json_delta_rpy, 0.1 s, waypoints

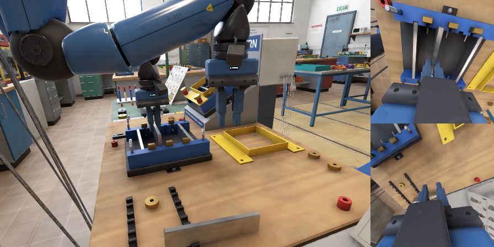R 314 -412 174, 0 0 -100, 64 -77 0, 22. L 344 -145 92, 0 0 -100, 82 -58 0, 10. Base. Camera -64 -588 313, 74 58 -34, 60 -80 -4

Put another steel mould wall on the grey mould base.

{"right": {"position": {"x": -0.1, "y": -0.2, "z": 0.6}, "rotation": {"roll": 0.1, "pitch": 0.2, "yaw": 0.3}}, "left": {"position": {"x": -0.6, "y": -0.2, "z": -9.1}, "rotation": {"roll": 0.3, "pitch": 0.0, "yaw": -0.5}, "grip": 0.00}, "base": {"forward": 0.4, "left": -0.5, "turn_left": 0.0}}
